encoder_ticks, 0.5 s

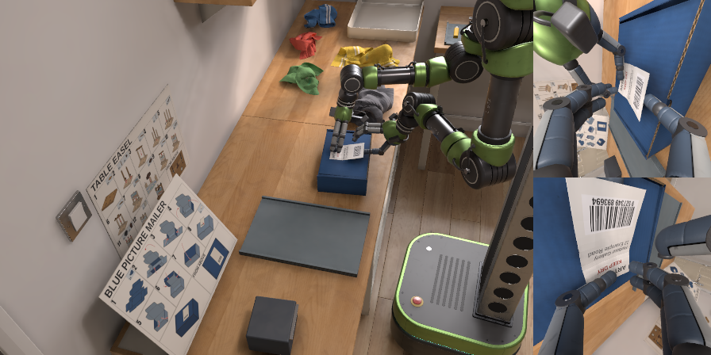R joints -19 8 81 3 -78 -82, 508 33 98, 1 72 -70, -25 67 70, 17, tips 0 -16 144, 12 18 146, -12 18 147. L joints -52 -12 101 -20 -78 65, 426 15 123, 87 16 -46, -45 -8 -89, 52, tips 0 39 145, 12 -30 147, -12 -30 147. Torso joints 749. Base. Camera 137 1261 1221, 34 -64 -70, -92 -38 -10
1831,2139,2974,2086,1157,1120,17,0,-16,144,12,18,146,-12,18,147,1452,1908,3195,1815,1156,2786,52,0,39,145,12,-30,147,-12,-30,147,749,0,0,2048

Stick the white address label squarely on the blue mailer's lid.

1831,2130,3008,2087,1131,1121,48,0,-47,150,12,18,147,-12,18,147,1394,1815,3304,1815,1117,2833,46,0,32,145,12,-31,146,-12,-31,146,748,0,0,2048
